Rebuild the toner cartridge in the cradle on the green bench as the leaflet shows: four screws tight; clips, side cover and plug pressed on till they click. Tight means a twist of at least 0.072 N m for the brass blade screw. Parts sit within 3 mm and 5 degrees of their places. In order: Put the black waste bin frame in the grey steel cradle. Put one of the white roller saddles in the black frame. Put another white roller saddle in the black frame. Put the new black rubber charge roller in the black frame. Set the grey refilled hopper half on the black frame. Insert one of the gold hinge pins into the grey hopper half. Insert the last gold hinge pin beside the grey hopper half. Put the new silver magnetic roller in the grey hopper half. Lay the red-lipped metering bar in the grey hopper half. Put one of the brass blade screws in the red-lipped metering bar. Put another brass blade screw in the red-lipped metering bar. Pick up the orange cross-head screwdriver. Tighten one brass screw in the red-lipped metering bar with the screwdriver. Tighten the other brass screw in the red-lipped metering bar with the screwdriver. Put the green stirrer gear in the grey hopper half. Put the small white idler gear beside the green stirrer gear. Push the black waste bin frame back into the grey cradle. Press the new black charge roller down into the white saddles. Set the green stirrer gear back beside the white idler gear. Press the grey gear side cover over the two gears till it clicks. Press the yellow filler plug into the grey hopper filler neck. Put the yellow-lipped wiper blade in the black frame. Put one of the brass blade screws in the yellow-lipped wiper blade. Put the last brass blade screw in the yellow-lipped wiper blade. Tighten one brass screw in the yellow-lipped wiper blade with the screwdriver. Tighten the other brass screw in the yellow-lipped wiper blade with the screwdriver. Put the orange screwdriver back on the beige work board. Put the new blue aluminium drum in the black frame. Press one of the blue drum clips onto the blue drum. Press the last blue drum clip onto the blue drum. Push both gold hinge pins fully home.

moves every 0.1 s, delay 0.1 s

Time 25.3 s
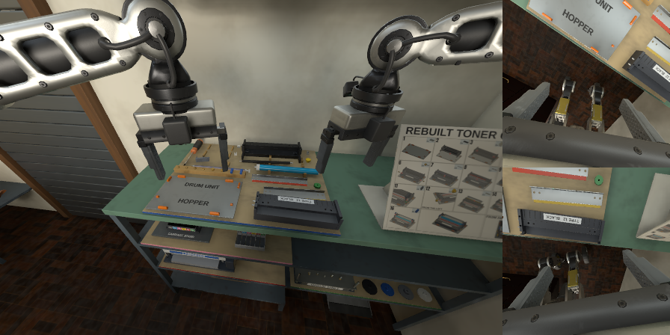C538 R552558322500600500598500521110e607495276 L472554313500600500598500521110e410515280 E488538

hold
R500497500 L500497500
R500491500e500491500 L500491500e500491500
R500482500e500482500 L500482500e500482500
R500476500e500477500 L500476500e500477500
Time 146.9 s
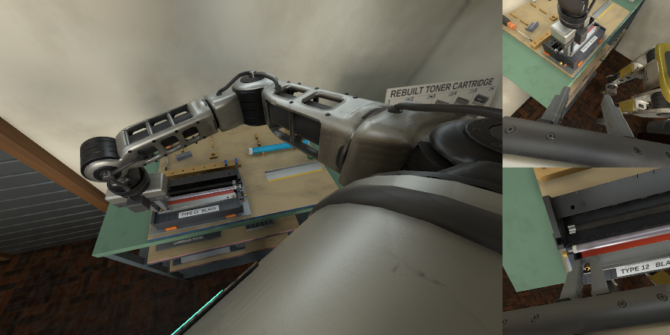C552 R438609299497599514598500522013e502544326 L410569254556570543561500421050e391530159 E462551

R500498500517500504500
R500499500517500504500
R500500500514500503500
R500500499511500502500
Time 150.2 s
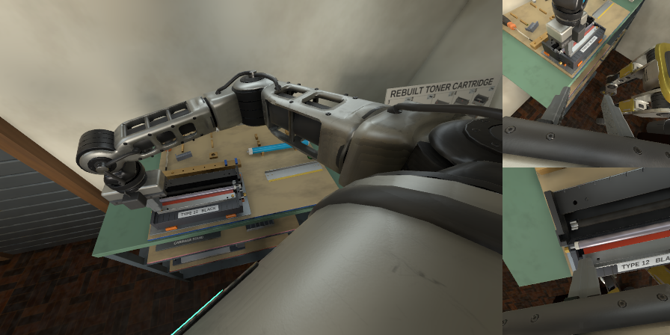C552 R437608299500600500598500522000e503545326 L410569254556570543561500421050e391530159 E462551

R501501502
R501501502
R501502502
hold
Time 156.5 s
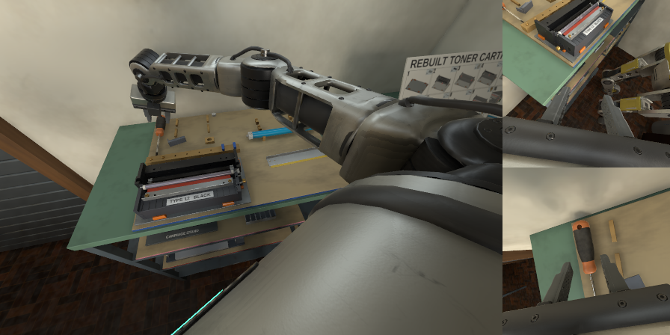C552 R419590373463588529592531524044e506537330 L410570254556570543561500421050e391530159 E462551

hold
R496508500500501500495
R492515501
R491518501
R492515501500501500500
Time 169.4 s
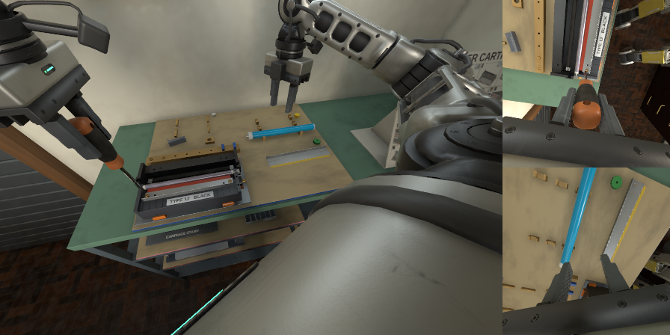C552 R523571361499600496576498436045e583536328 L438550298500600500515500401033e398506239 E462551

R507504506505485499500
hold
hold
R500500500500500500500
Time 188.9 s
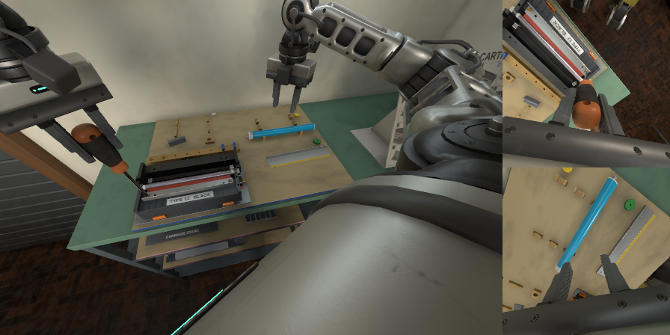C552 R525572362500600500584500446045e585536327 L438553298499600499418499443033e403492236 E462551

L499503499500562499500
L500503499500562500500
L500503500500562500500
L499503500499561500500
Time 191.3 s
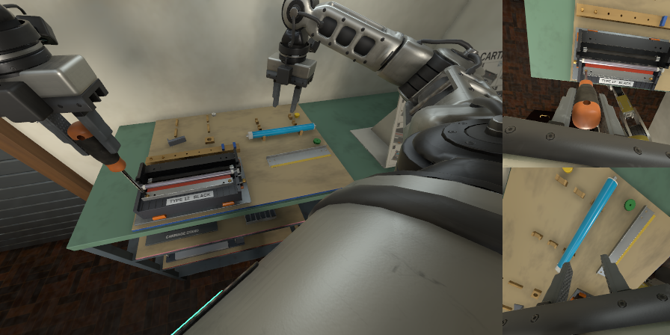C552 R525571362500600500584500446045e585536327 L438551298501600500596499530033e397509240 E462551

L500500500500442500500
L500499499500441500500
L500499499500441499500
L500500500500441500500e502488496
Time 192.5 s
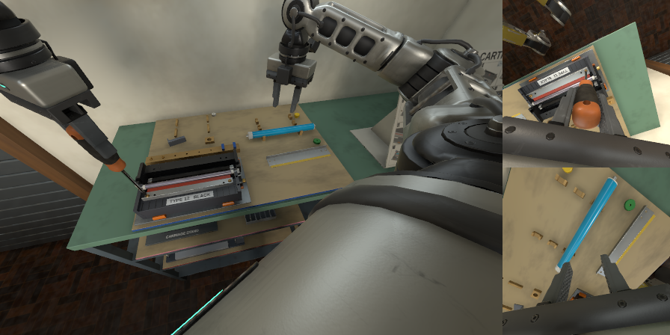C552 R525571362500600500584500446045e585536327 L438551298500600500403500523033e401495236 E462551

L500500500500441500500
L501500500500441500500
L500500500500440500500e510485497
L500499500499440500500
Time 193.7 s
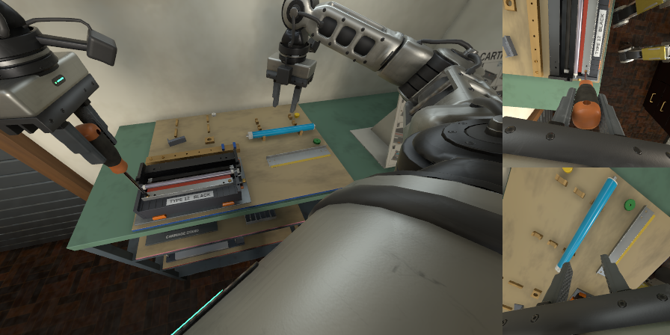C552 R525571362500600500584500446045e585536327 L438553298500600499492499400033e407485235 E462551

L500503499500561500500
L499503499500562500500
L499503500500562499500
L499503500500562500500
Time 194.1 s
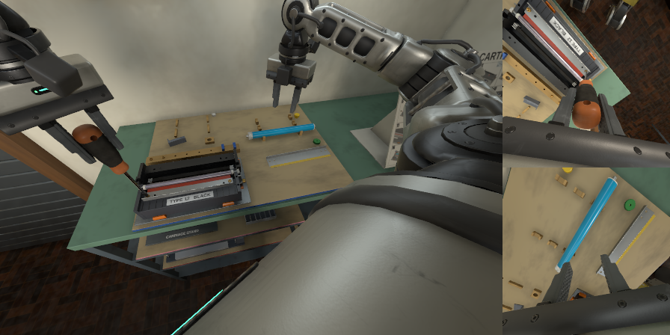C552 R525572362500600500584500446045e585536327 L438553298499600500417499444033e403492236 E462551

L499503500500562500500e493513502
L499503500500562500500
L499503500500561500500
L499503500500561500500
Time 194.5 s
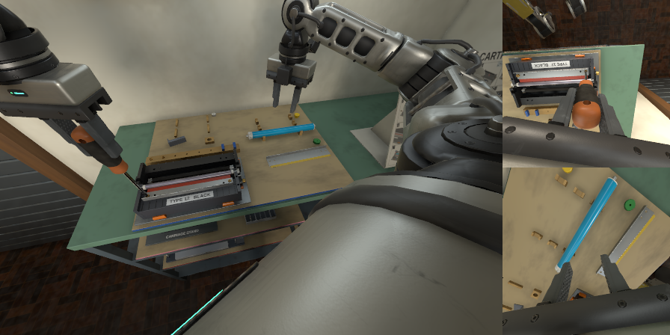C552 R525572362500600500584500446045e585536327 L438553298499600500404499529033e400497237 E462551

L499503500500562500500
L499503500500562500500e495512501
L499503500500562500500
L499503500500562500500
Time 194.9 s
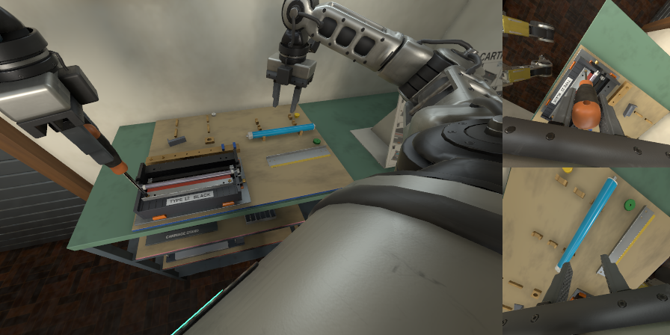C552 R525571362500600500584500446045e585536327 L438553298499600501463499593033e398502237 E462551

L499503501500562500500
L499503501499561500500e497510502
L499503501500561500500
L500503500500562500500
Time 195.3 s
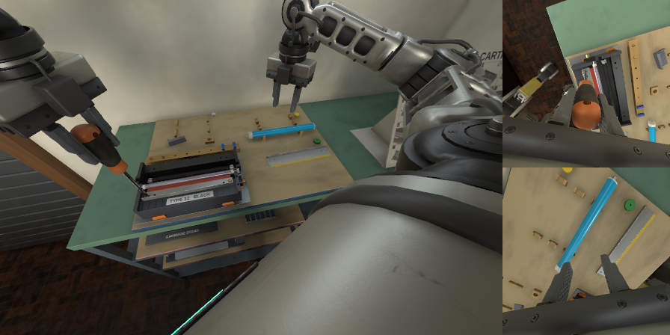C552 R525571362500600500584500446045e585536327 L438553298500600501549499587033e397506239 E462551

L500503500500562500500
L500503501500562500500
L500503501500558500500e499509503
L500503500500537500500
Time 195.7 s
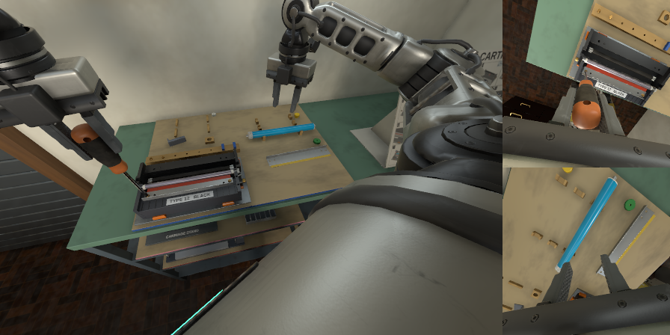C552 R525571362500600500584500446045e585536327 L438553298501600501599499517033e397510240 E462551

L500503500500514500500
hold
hold
L499498500500495499500
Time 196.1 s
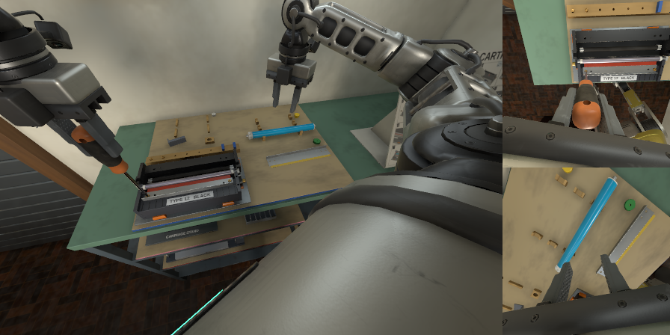C552 R525571362500600500584500446045e585536327 L438553298501600500600499495033e397511240 E462551

L499494500500486499500
L500494500500468500500
L500497500500451500500e502489497
L500499500500442500500
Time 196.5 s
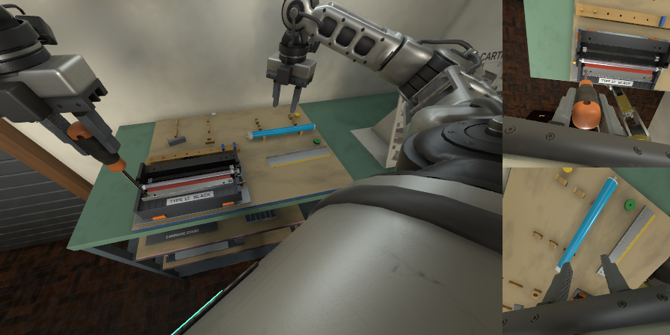C552 R525571362500600500584500446045e585536327 L438551298501600501596499529033e397508239 E462551

L499499500500441500500
L500500499500441500500
L500500499500441500500
L500499500500441500500e503488497
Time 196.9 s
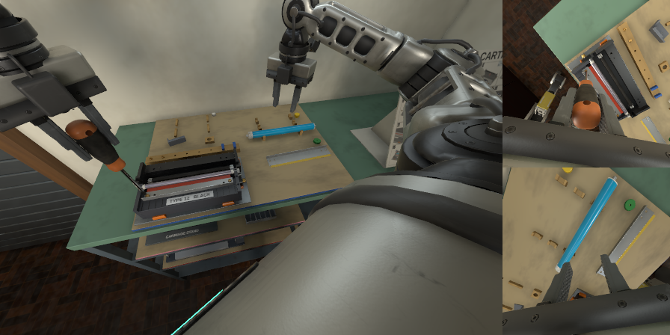C552 R525571362500600500584500446045e585536327 L438551298500600501540499592033e398504238 E462551

L500500500500441500500
L501500500500441500500
L500500500500441500500
L500499500500440500500e505486497
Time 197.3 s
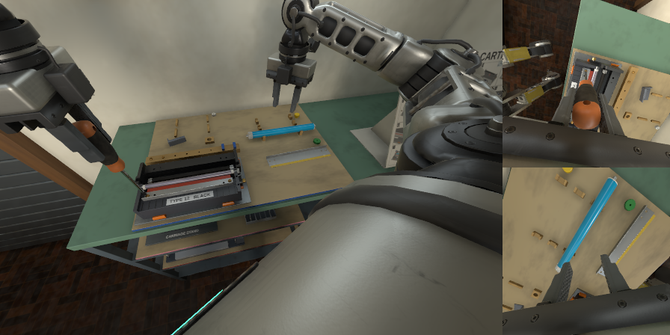C552 R525571362500600500584500446045e585536327 L438551298499600501455499589033e399500237 E462551

L500499499500440500500
L501500499500441500500
L501500500500441500500
L500500501500441500500e508486497
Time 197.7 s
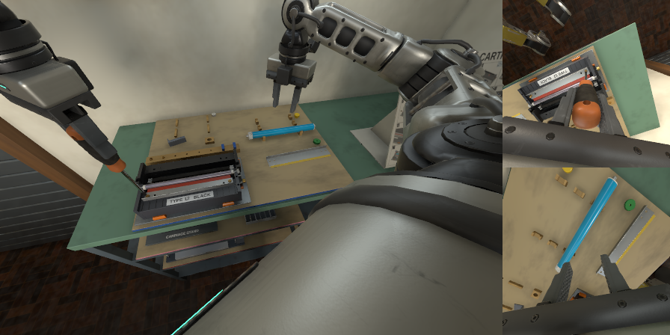C552 R525572362500600500584500446045e585536327 L438551298499600500403499523033e401495236 E462551

L500500500500441500500
L500499500500441500500
L500499500500441500500
L500500501500441500500
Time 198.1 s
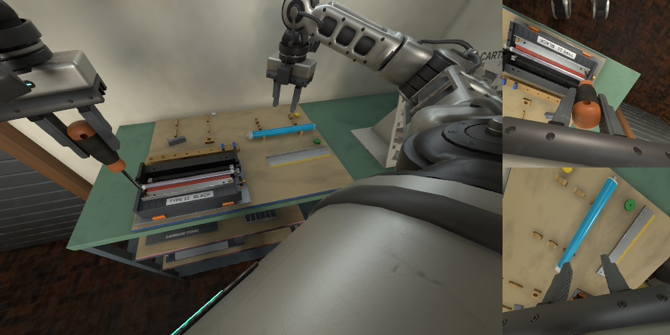C552 R525571362500600500584500446045e585536327 L438551298500600500420500440033e405489235 E462551

L500500500499441500500e512484498
L500499500499441500500
L500500501500444501500
L500504501500465501500
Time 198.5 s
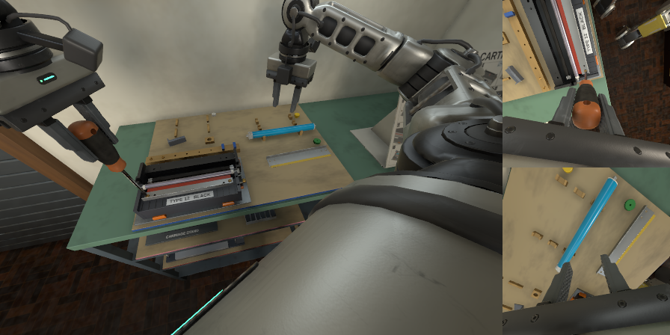C552 R525571362500600500584500446045e585536327 L438551298501600499494499400033e410482234 E462551

L500508500500491500500
L500506499500523499500
L500504499500547500500
L500503499500559500500
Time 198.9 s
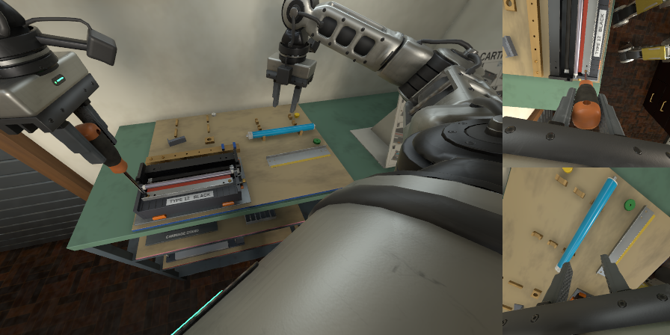C552 R525571362500600500584500446045e585536327 L438553298500600499491499400033e408485234 E462551

L500503500500561500500
L499503500500562500500
L499503500500562500500e491513502
L499503499500562500500
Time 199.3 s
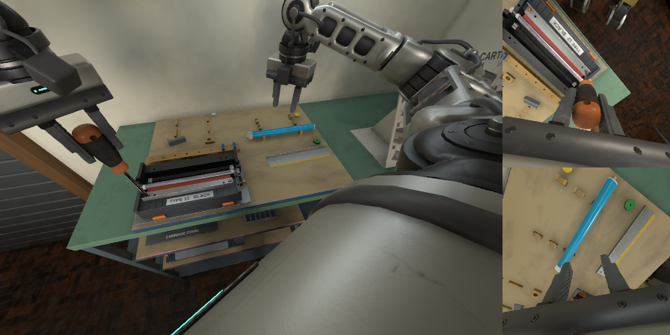C552 R525571362500600500584500446045e585536327 L438553298499600499417499444033e404491236 E462551

L499503499500561500500
L499503500500561500500
L499503500500562500500
L499503500500562500500e494512502
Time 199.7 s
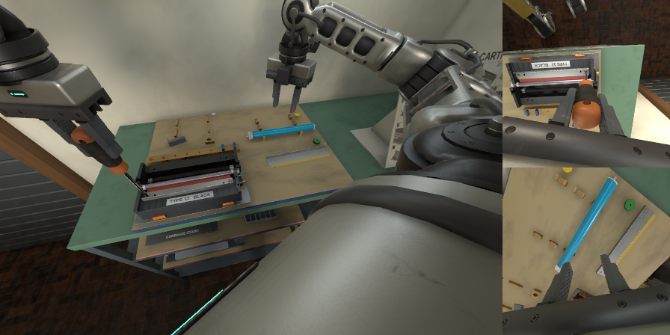C552 R525572362500600500584500446045e585536327 L438553298499600500404499529033e400497237 E462551

L499503500500562500500
L499503500500562500500
L499503501500562500500
L499503501500562500500
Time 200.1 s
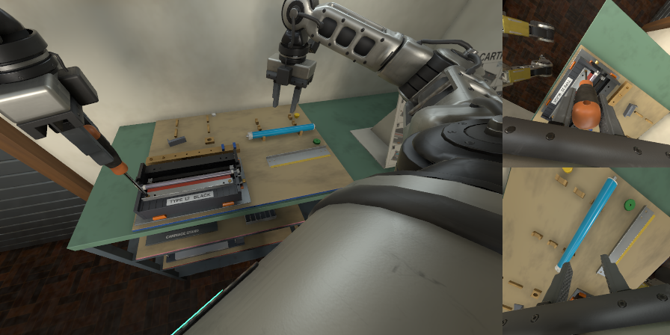C552 R525572362500600500584500446045e585536327 L438553298499600501463499593033e398502237 E462551

L499503501500562500500e497511502
L500503501500562500500
L500503501500562500500
L500503500500562500500
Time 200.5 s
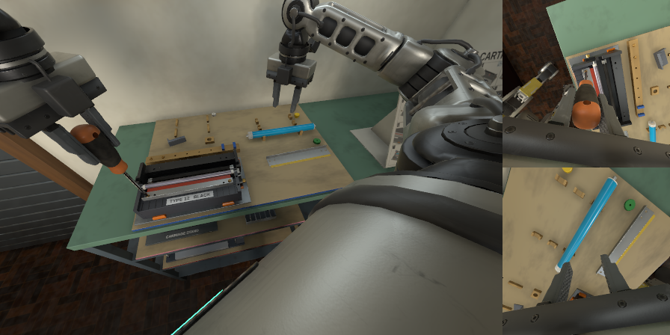C552 R525571362500600500584500446045e585536327 L438553298500600501549499587033e397506239 E462551

L500503500500562499500
L500503500500562500500e499508503
L500503501500558500500
L500503500500537500500
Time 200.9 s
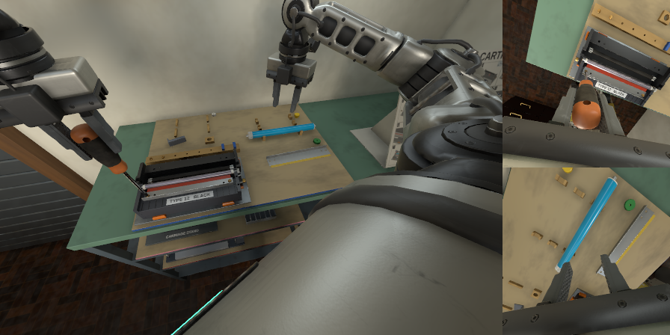C552 R525571362500600500584500446045e585536327 L438553298501600501599499517033e396510240 E462551

L500503500500515500500
hold
hold
L500503500499496500500
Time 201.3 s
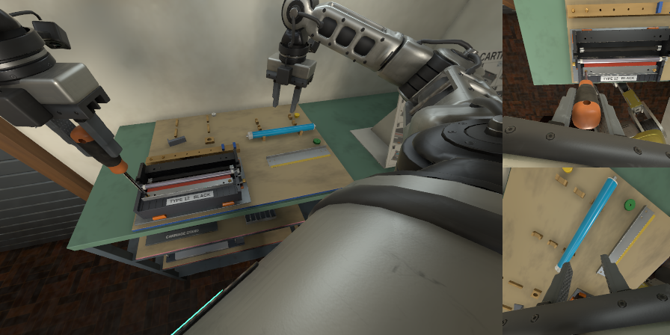C552 R525571362500600500584500446045e585536327 L438553298501600501600499496033e396510240 E462551

L500501500499491500500
L500496500500492500500
L500490500500495500500
L502489500500493500500
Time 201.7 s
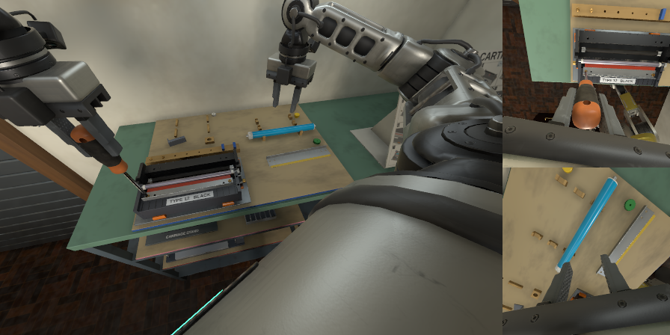C552 R525571362500600500584500446045e585536327 L438552298501600500600499505033e397509240 E462551

L505494501500488500500
L508497502500480500500
L510497502499472500500
L514496503499462500500e509488505
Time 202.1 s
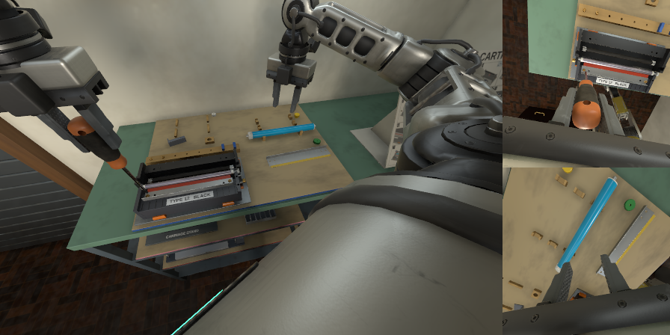C552 R525571362500600500584500446045e585536327 L440549299501600500596499528033e399507241 E462551

L517495504500455500500e511486506
L519494504500450500500e512485506
L519494504500448500500e514485507
L520496505500447500500e515486507
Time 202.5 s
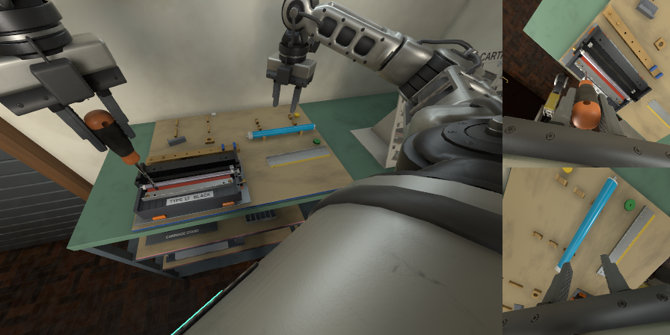C552 R525572362500600500584500446045e585536327 L447547300501600500557500582033e404501244 E462551

L520498504500447500500e515486507
L520499504500446500500e516485506
L520499504500446500500
L520500505499447500500
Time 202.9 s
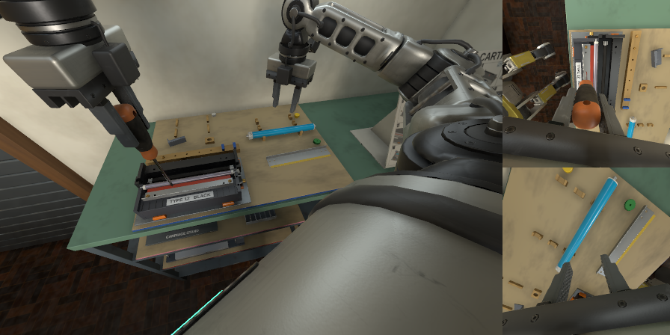C552 R525571362500600500584500446045e585536327 L456546302500600500482500598033e411495247 E462551

L521499505499447500500
L521499504500447500500
L520500504500446500500e521484503
L520500504500446500500
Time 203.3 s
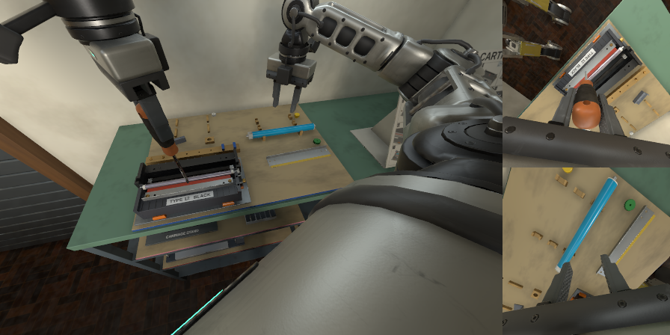C552 R525571362500600500584500446045e585536327 L465546304501600499418501557033e420489249 E462551

L520499504500447501500
L521499504500447501500
L521500505500446500500
L520500504500447500500
